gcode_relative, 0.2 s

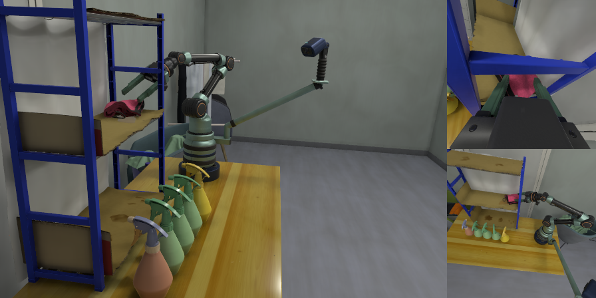R 311 -160 380, 78 -40 -47, -31 -91 27, 54. Camera 1427 287 570, -95 -12 -30, -14 99 4

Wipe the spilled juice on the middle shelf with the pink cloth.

G4 P0
